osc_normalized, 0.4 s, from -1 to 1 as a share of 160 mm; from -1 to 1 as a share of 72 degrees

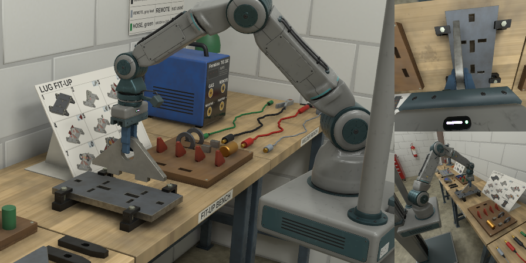R 564 245 969, -1 0 -100, -15 99 0, 16. Base. Camera -546 1505 1524, 55 -78 -29, -80 -59 6

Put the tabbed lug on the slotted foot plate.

[-0.036, 0.233, 0.001, 0.002, -0.003, -0.002, 1.00, 0.000, 0.000, 0.000]
